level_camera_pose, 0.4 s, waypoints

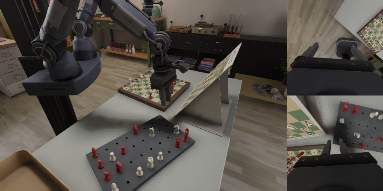R 82 348 493, 14 98 -11, -61 0 -79, 27. L 31 179 1185, 0 100 0, -2 0 -100, 110. Base. Camera 468, -1 55 84, 100 2 0
R521587373514598489439500421027 L508545546500600500498500400110 B500500500

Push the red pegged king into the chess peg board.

R537591346514598489439500421027
